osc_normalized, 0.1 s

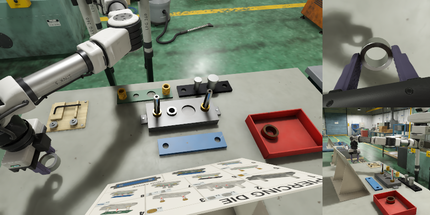R 847 -190 83, 0 1 -100, -100 1 0, 49. Base. Camera 1093 91 568, -61 9 -78, 15 99 -1

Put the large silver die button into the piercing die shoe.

[0.000, 0.000, 0.000, 0.000, 0.000, 0.000, 0.29, -0.015, 0.051, -0.002]
